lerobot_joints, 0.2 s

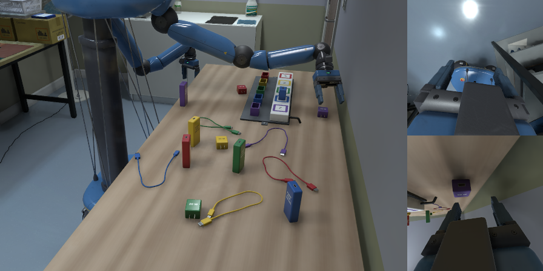R joints 56 61 42 -48 -88 -110, 330 -886 912, -51 -57 -64, 75 -66 0, 72. L joints -17 19 96 0 -115 17, 519 82 708, 0 0 -100, 0 -100 0, 94. Torso joints 495. Base. Camera -974 -1452 1478, 64 61 -48, 69 -72 0
{"right_j1.pos": 56.2, "right_j2.pos": 61.3, "right_j3.pos": 42.3, "right_j4.pos": -47.9, "right_j5.pos": -88.0, "right_j6.pos": -110.0, "right_grip.pos": 76, "left_j1.pos": -16.9, "left_j2.pos": 19.4, "left_j3.pos": 96.0, "left_j4.pos": 0.0, "left_j5.pos": -115.2, "left_j6.pos": 16.9, "left_grip.pos": 100, "t1.pos": 494.5, "forward.pos": 0.0, "left.pos": 0.0, "turn_left.pos": 0.0}

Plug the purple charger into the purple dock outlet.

{"right_j1.pos": 56.3, "right_j2.pos": 60.8, "right_j3.pos": 41.3, "right_j4.pos": -47.9, "right_j5.pos": -86.9, "right_j6.pos": -108.9, "right_grip.pos": 76, "left_j1.pos": -16.9, "left_j2.pos": 19.4, "left_j3.pos": 96.0, "left_j4.pos": 0.0, "left_j5.pos": -115.2, "left_j6.pos": 16.9, "left_grip.pos": 100, "t1.pos": 494.5, "forward.pos": 0.0, "left.pos": 0.0, "turn_left.pos": 0.0}
